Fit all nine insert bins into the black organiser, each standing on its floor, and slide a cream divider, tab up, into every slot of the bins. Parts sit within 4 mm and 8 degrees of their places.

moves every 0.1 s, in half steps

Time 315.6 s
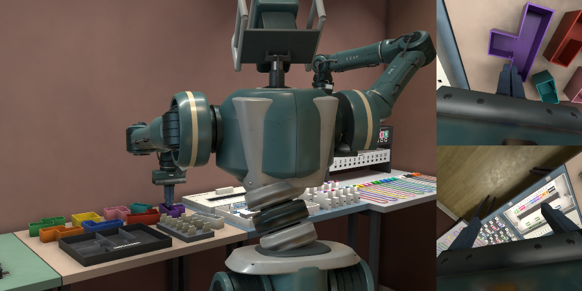C509 R583557673500600500403500477110e637492622 L456626700499600499409498460001e442557629

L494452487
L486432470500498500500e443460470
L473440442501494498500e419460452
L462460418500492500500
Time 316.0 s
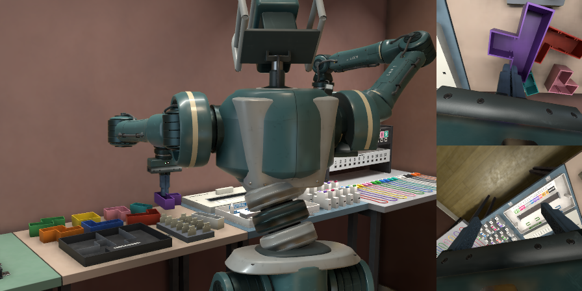C509 R583557673500600500403500477110e637492622 L452614691499600500410499457001e430550623

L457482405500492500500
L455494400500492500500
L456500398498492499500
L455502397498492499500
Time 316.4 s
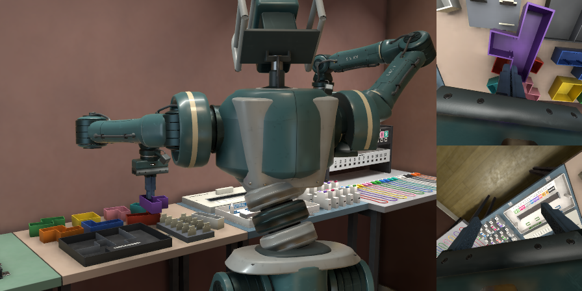C509 R583557673500600500403500477110e637492622 L442612670499600500412499452001e413548604

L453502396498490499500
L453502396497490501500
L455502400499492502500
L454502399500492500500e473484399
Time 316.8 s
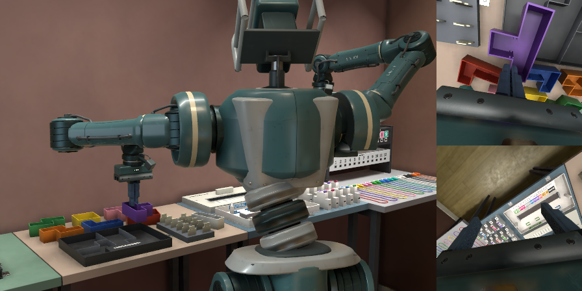C509 R583557673500600500403500477110e637492622 L432613647499600500416499446001e402547583

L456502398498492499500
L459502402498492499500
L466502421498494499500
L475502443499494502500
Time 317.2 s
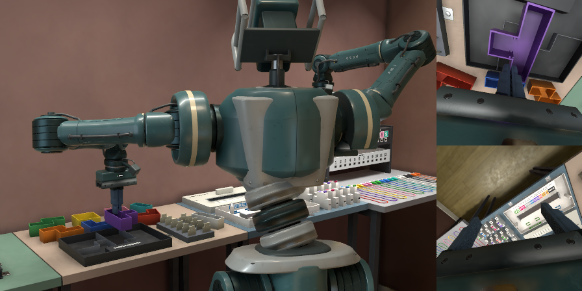C509 R583557673500600500403500477110e637491622 L423613628500600500419499442001e399544561

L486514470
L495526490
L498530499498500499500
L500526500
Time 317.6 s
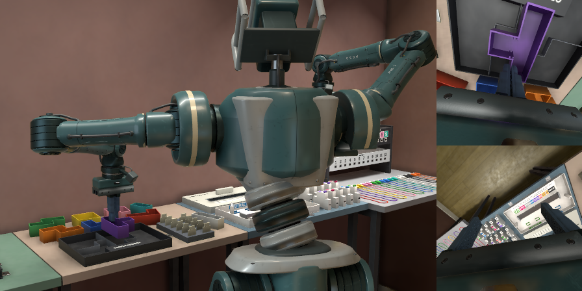C509 R583557673500600500403500477110e637491622 L422618626499600499420499441001e399544557

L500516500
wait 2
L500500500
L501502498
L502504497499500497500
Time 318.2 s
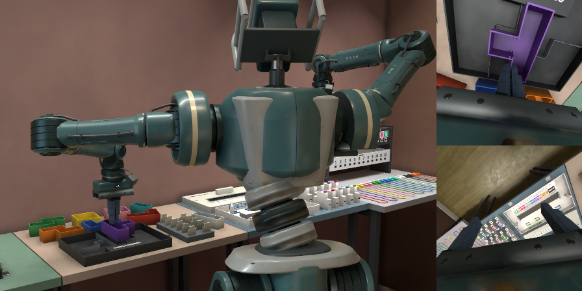C509 R583557673500600500403500477110e637491622 L422620625500600499420499441001e399545558

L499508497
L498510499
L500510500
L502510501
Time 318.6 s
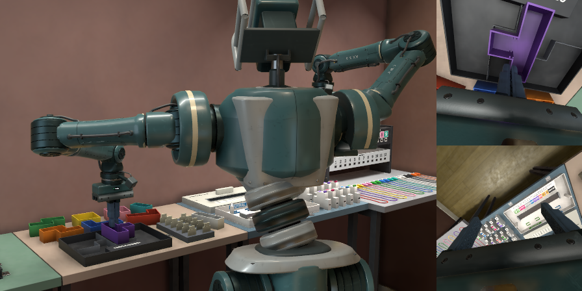C509 R583557673500600500403500477110e637491622 L422622625501600499420500441001e399545558

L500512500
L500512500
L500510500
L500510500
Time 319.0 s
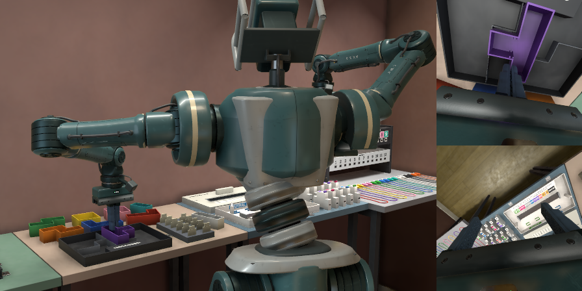C509 R583557673500600500403500477110e637491622 L422624625501600499420500441001e399545558

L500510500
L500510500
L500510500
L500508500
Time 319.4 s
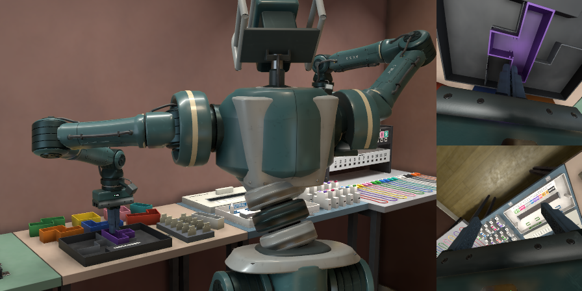C509 R583557673500600500403500477110e637491622 L422627625501600499420500441001e399546559

L500506500
hold
hold
L500502500500500500515
L500500500
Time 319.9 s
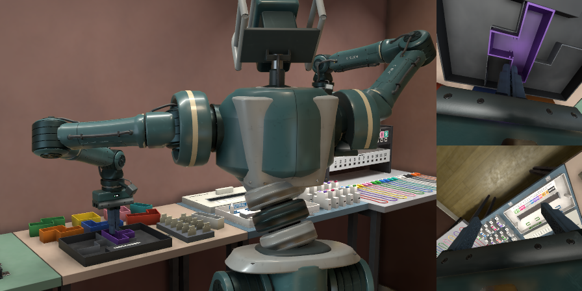C509 R583557673500600500403500477110e637491622 L422627625501600499420500441002e399546559

L500490500
L500478500
L499470502
L501468506
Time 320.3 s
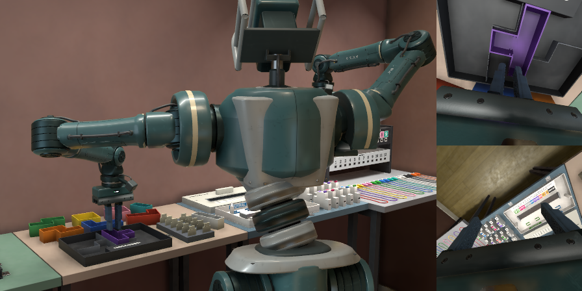C509 R583557673500600500403500477110e637491622 L422624625501600499420500441016e399545558

L502478523500502500500
L501492543500504500500
L500500569500504500500
L501500591500506500500e505506584
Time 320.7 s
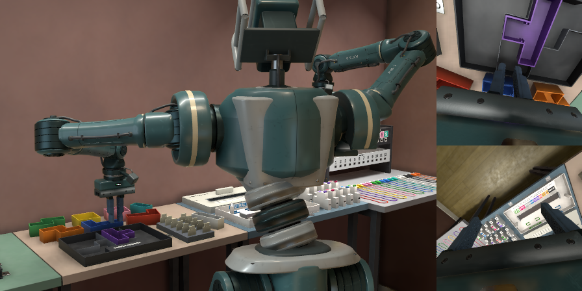C509 R583557673500600500403500477110e637491622 L422620635500600499418500442016e399547566

L500500600500506500500
L499498602502506501500
L500500603502508501500
L501500601500508500500
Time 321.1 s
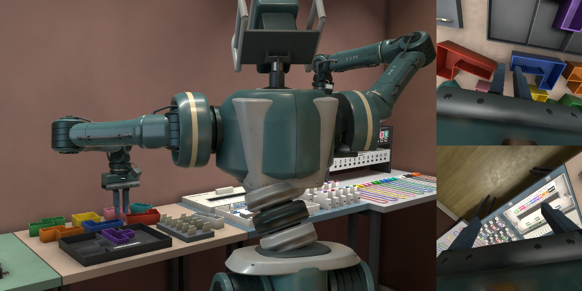C509 R583557673500600500403500477110e637492622 L423620657500600499415499447016e404548587

L501500601500508500500
L501500598502506501500
L501502584502506501500
L501502565
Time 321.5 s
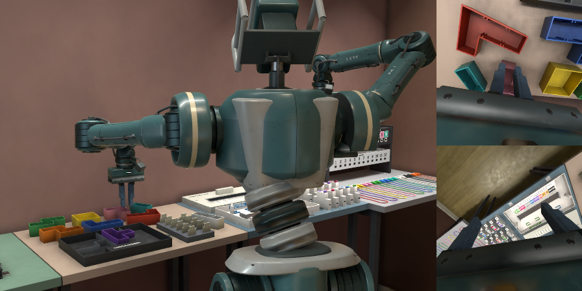C509 R583557673500600500403500477110e637492622 L423620678500600499413499451016e414551605

L498506539502502501500
L498508518
hold
hold
